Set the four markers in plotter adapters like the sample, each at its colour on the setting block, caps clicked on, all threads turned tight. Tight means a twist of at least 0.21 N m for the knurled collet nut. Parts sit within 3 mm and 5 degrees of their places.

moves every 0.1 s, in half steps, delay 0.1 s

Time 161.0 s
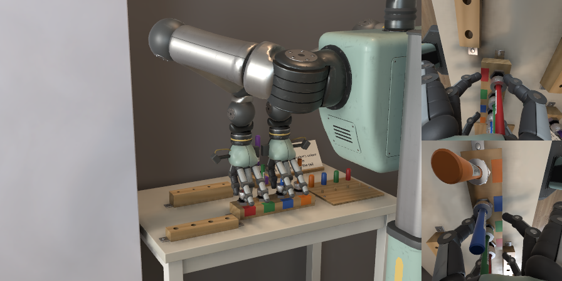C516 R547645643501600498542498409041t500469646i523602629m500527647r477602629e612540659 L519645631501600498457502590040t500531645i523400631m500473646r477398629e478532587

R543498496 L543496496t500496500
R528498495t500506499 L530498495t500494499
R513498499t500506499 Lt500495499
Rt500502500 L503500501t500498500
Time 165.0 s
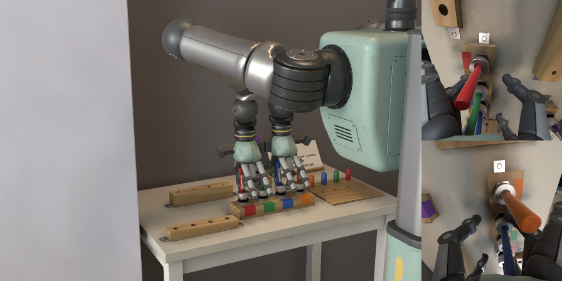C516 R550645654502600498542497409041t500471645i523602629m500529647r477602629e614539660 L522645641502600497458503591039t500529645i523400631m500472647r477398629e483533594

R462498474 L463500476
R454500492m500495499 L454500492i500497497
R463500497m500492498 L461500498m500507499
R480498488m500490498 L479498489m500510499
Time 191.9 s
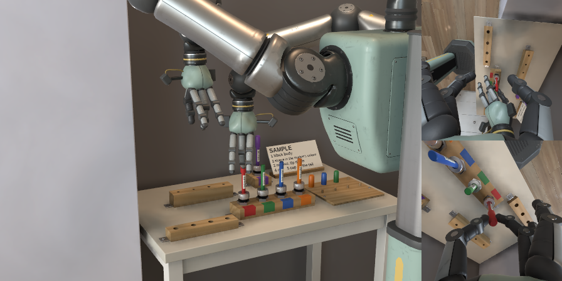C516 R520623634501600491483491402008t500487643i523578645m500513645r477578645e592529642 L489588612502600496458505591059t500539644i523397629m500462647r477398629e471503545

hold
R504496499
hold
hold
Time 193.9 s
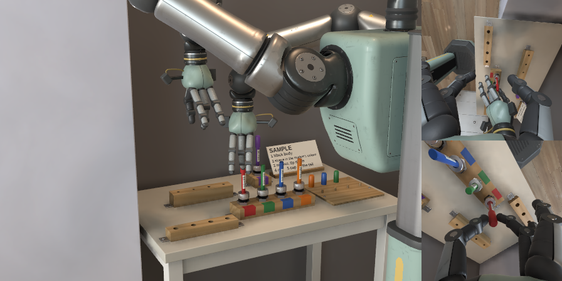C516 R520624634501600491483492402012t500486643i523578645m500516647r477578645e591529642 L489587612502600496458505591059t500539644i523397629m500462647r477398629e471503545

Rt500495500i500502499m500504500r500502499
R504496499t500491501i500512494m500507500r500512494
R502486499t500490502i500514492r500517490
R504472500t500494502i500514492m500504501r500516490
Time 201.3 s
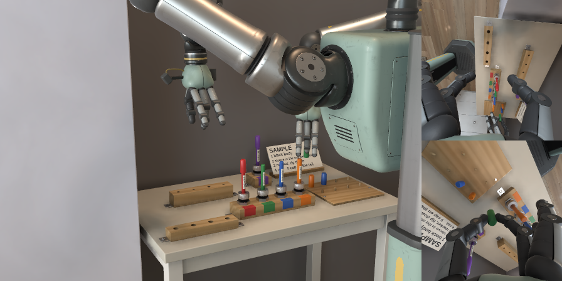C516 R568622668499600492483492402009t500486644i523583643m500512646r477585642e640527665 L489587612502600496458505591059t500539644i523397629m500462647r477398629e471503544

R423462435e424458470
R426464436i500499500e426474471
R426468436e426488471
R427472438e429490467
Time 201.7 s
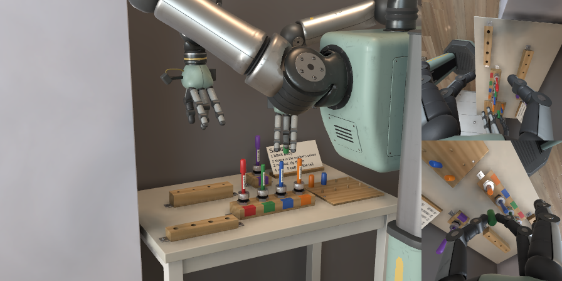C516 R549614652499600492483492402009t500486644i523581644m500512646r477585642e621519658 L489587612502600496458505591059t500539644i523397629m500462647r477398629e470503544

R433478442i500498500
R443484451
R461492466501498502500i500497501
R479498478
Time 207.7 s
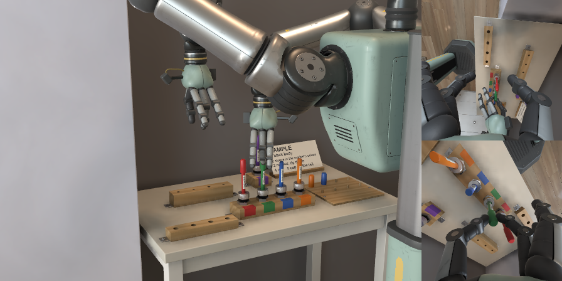C516 R535623641500599489483490402009t500487643i523577645m500514647r477585642e606526652 L489587612502600496458505591059t500539644i523397629m500462647r477398629e471503544

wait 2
Rt500515493m500473487
Rt500499500m500499500
Rm500500501
Rm500500499
Rt500499500m500500499
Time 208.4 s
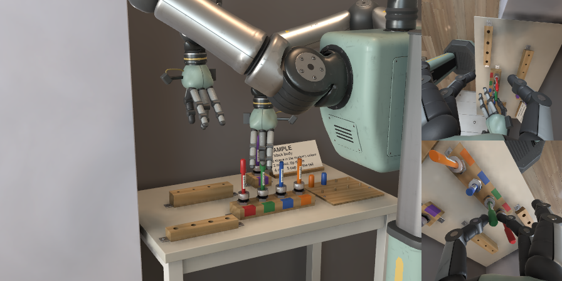C516 R535623641500599489483490402013t500486643i523577645m500516648r477585642e606526653 L489587612502600496458505591059t500539644i523397629m500462647r477398629e471503544

hold
Rt500495500i500502499m500504499r500501499
R502498499t500490501i500512494m500507500r500509494
R502488499t500489501i500514492m500507500r500510493
R504472500t500494501i500517490m500503500r500511492
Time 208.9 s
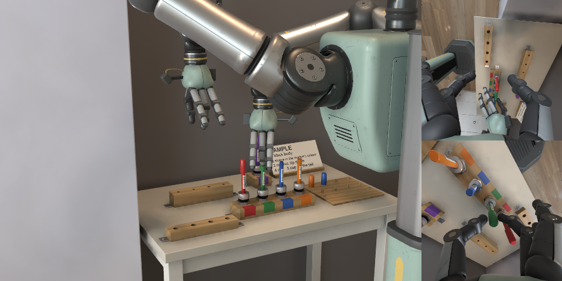C516 R535623641500599490483490402023t500480644i523584642m500521647r477589640e606526652 L489587612502600496458505591059t500539644i523397629m500462647r477398629e471503544

R513450506i500515490r500509493
R524436517t500500501i500511492r500508493
R546446536i500506495r500506495
R566468554
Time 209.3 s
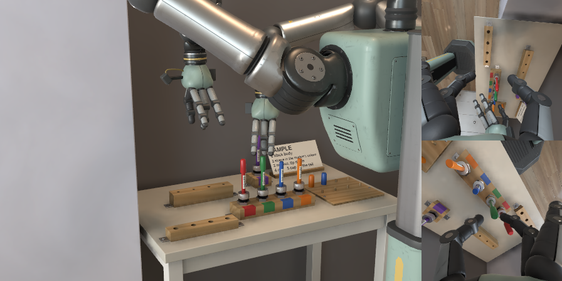C516 R537614643500599490483490402030t500476644i523600631m500523647r477599632e609521653 L489587612502600496458505591059t500539644i523397629m500462647r477398629e471503544

R576492563i500502498
R577510565502502499500e565496524
R573524562
R575532561i500503497
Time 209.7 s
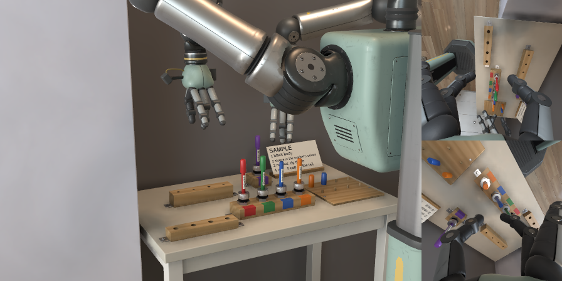C516 R552611656499600490483490402029t500476645i523600631m500523646r477603629e624518658 L490587612502600496458505591059t500539644i523397629m500462647r477398629e471503544

R573538560501500502500
R572542558
R572546558502500499500
R567546556e539520511
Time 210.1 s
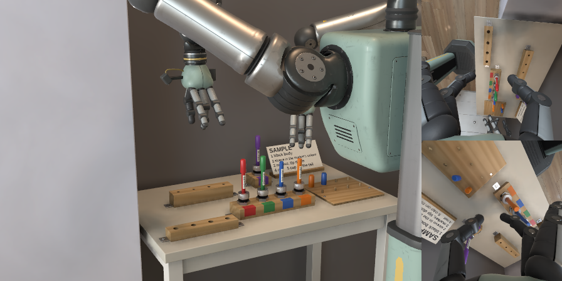C516 R568620670499600491483491402029t500476645i523600631m500523646r477603629e638522663 L489587612502600496458505591059t500539644i523397629m500462647r477398629e470503544

R566552554e534524510
R563556551e534528510
R553552542503500501500
R540546532
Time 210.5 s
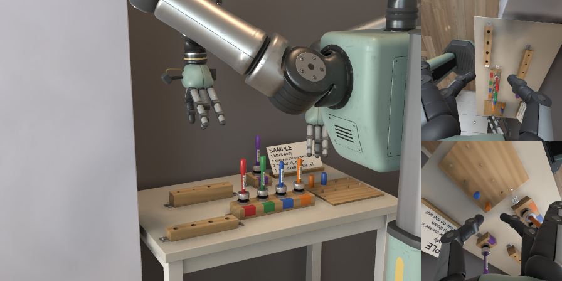C516 R581631682499600491482491402029t500476645i523600631m500523646r477603629e646528666 L489587612502600496458505591059t500539644i523397629m500462647r477398629e470503544

R527536520
R512526508
R505512502
hold
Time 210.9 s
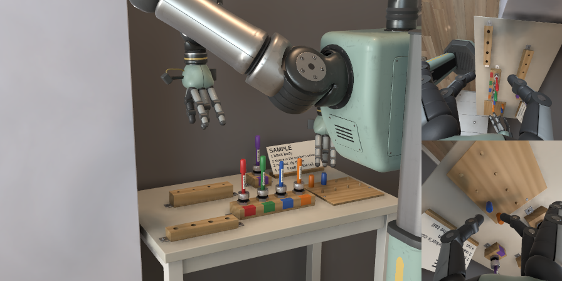C516 R587640687499600492483492402029t500476645i523600631m500523646r477603629e649533667 L490587612502600496458505591059t500539644i523397629m500462647r477398629e470503544

hold
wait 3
R499498498
hold
hold
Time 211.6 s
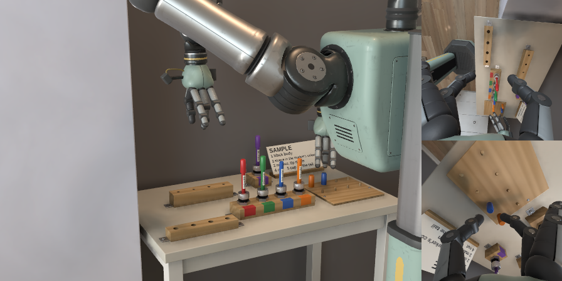C516 R587640687499600492482492402029t500476645i523600631m500523646r477603629e649533667 L490587612502600496458505591059t500539644i523397629m500462647r477398629e470503544

hold
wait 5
R502514499
R502528499
R502538499
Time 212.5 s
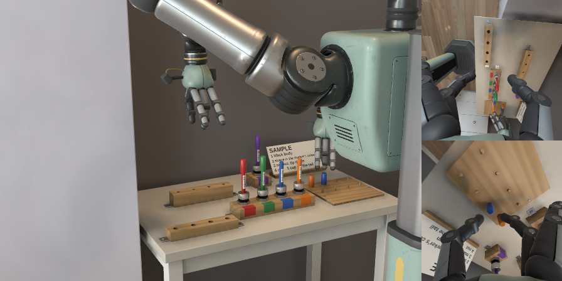C516 R587643687499600492482492402029t500476645i523600631m500523646r477603629e649534667 L490587612502600496458505591059t500539644i523397629m500462647r477398629e470503544

R502542499
R501536497
R501522497
R502510499
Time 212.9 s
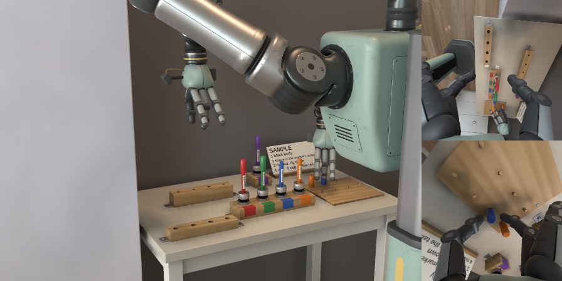C516 R587651687499600492482492402029t500476645i523600631m500523646r477603629e647539668 L489587612502600496458505591059t500539644i523397629m500462647r477398629e470503544

R502502499
hold
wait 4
R502498499500502500500t500504500i500502498m500497500
Rt500505500m500495500
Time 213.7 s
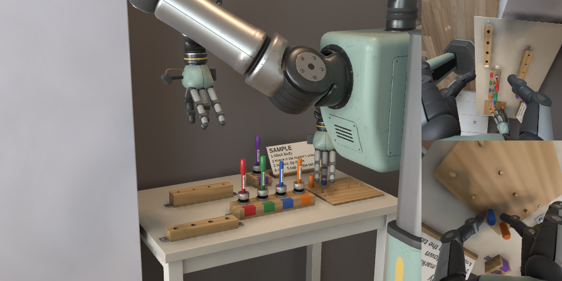C516 R587652687499600492482492402029t500476645i523600631m500523646r477603629e647540668 L489587612502600496458505591059t500539644i523397629m500462647r477398629e470503544

Rt500505500
Rt500505500m500495500
Rt500505500m500495500
Rt500505500m500495500
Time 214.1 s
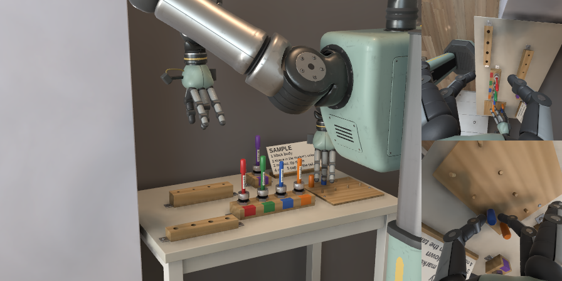C516 R587652687499600492482492402020t500481645i523600632m500518646r477603629e647540668 L490587612502600496458505591059t500539644i523397629m500462647r477398629e470503544

Rt500505500m500495500
R501494497t500506498m500491497
R501480497t500517492i500500499m500473486r500496504
R501460497t500527484i500497502m500459473r500494505
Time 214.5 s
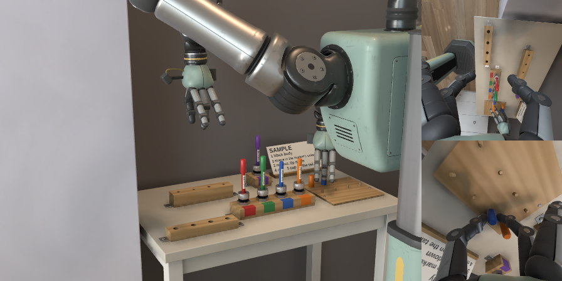C516 R587651687499600492482492402014t500484645i523600632m500515647r477603629e647540668 L490587612502600496458505591059t500539644i523397629m500462647r477398629e470503544

R495438491t500530482i500495504m500457469r500494505e504458494
R485424482t500530482i500495504m500456469r500494505
R471422468i500497502r500494505
R461428455t500529483i500498502r500493505
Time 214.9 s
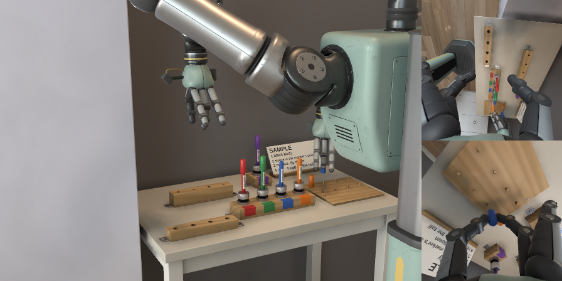C516 R586639686498600492482492402010t500487644i523592638m500514646r477596634e649532667 L490587612502600496458505591059t500539644i523397629m500462647r477398629e470503544

R454434449i500498501
R449440447
R445448442500498500500i500499501r500496502
R444452438r500495503
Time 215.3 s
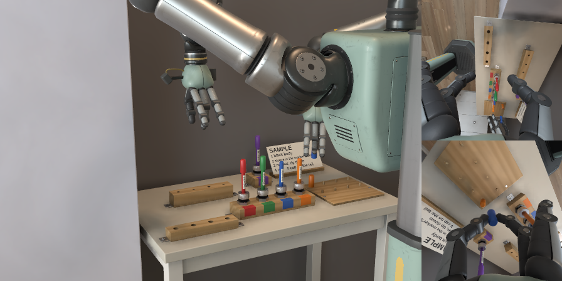C516 R575625675499600492482492402010t500487644i523587641m500514646r477589639e644524665 L489587612502600496458505591059t500539644i523397629m500462647r477398629e470503544

R441454437e451476485
R440458435r500495503e446476482
R440464435e443482481
R441470437
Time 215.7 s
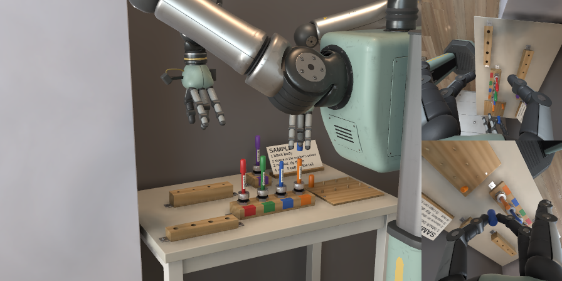C516 R562615662499600493483493402010t500487644i523587641m500514646r477585642e634519661 L489587612502600496458505591059t500539644i523397629m500462647r477398629e471503544

R449478445
R461486455
R475494469
R484502481
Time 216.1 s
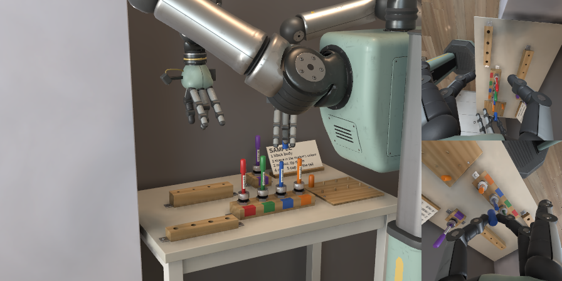C516 R550610649499600492483492402010t500487644i523588641m500514646r477582644e622517657 L489587612502600496458505591059t500539644i523397629m500462647r477398629e471503544

R494504490
hold
hold
hold
hold
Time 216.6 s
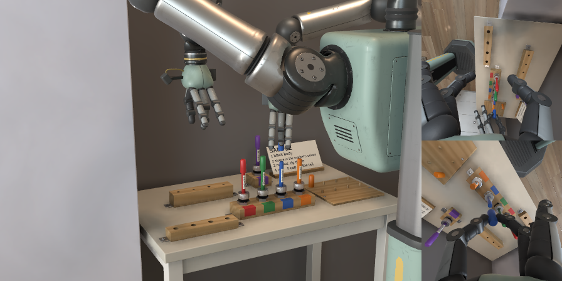C516 R548611647499600492483492402010t500487644i523588641m500514646r477582644e621518657 L489587612502600496458505591059t500539644i523397629m500462647r477398629e471503544

hold
R504498500
hold
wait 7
R502516499497500499500
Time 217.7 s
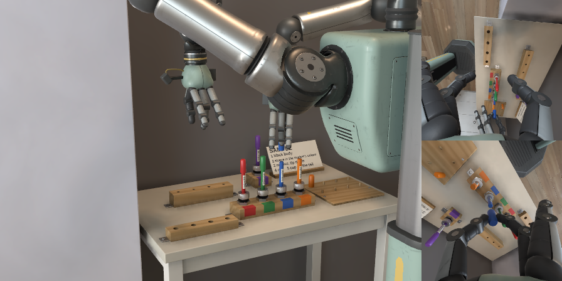C516 R548611647499600492483492402010t500487644i523588641m500514646r477582644e621518657 L489587612502600496458505591059t500539644i523397629m500462647r477398629e471503544

R502534499
R504538499497500499500
R504534499
R502526499
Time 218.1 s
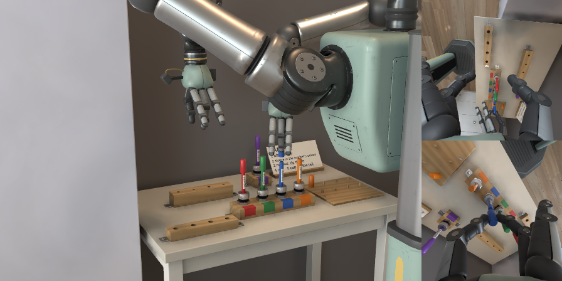C516 R548616647500600491482491402010t500487644i523588641m500514646r477582644e620521658 L489587612502600496458505591059t500539644i523397629m500462647r477398629e471503544

R502518499
R504508499500500500500
hold
hold
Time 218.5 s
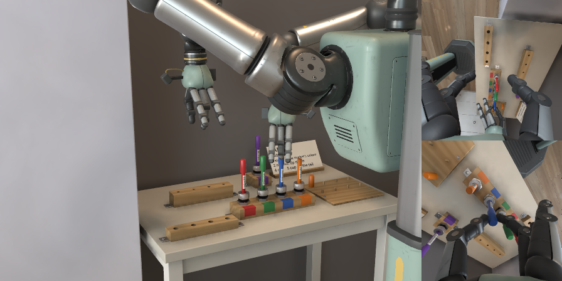C516 R548621647500600490482490402010t500487644i523588641m500514646r477582644e619524659 L489587612502600496458505591059t500539644i523397629m500462647r477398629e471503544

hold
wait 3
R504508499
R504518499
R504522499
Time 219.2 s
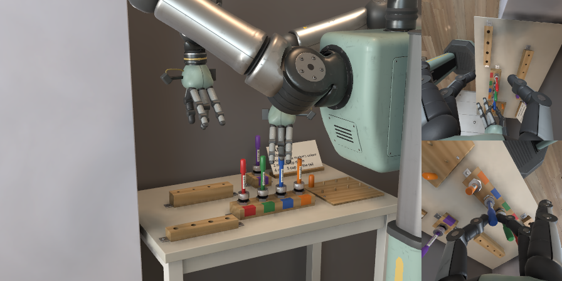C516 R549622647500600490482490402010t500487644i523588641m500514646r477582644e619525659 L489587612502600496458505591059t500539644i523397629m500462647r477398629e471503544

R502522499e491510499
R504530499t500528484e491512499
R506534500
R506534500
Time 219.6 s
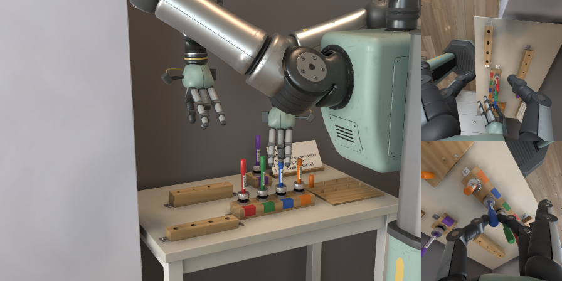C516 R548624647499600490482490402009t500488643i523588641m500515645r477582644e618525659 L490587611502600496458504591059t500539644i523397629m500462647r477398629e470503545

hold
hold
R508532499
R508530499
R508516499
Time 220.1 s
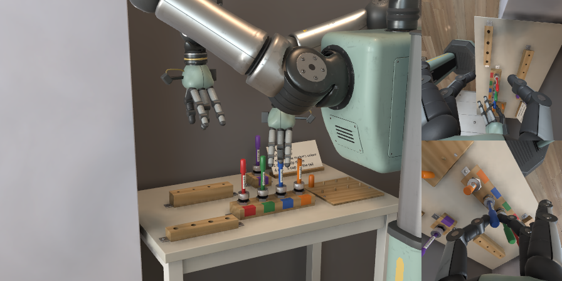C516 R548624647499599490482490402009t500490642i523588641m500516645r477582644e618526659 L490587612502600496458504591059t500539644i523397629m500462647r477398629e471503545

R507502497
R506490498
R504482499
R503482497
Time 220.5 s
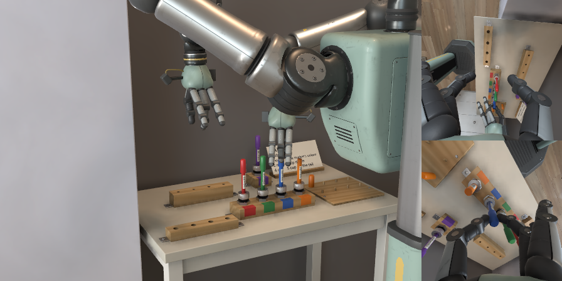C516 R548623647500599490482490402010t500488643i523588641m500515646r477582644e619524659 L489588612502600496458505591059t500539644i523397629m500462647r477398629e471503544

hold
Rt500528484m500455470
hold
hold
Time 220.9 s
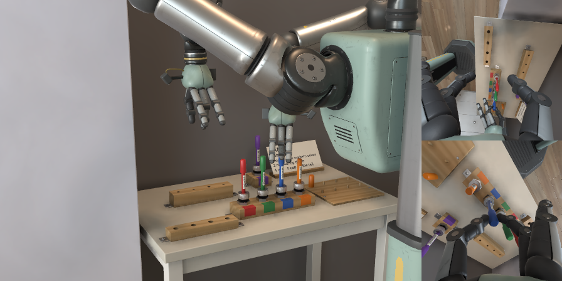C516 R549621647500600490482490402010t500488643i523588641m500515646r477582644e619524658 L489587612502600496458504591059t500539644i523397629m500462647r477398629e471503544

hold
hold
R504504500
R504510500
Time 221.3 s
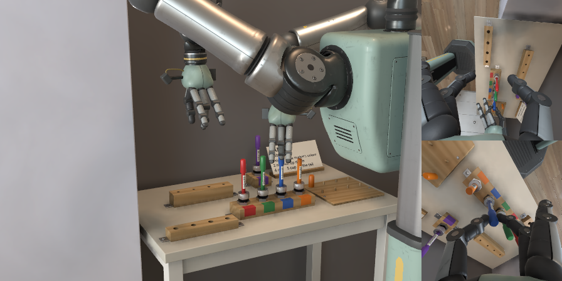C516 R548621647500600490482490402010t500488643i523588641m500515646r477582644e619524658 L489587612502600496458505591059t500539644i523397629m500462647r477398629e471503544

R503512501
R503510501
R503506501
hold
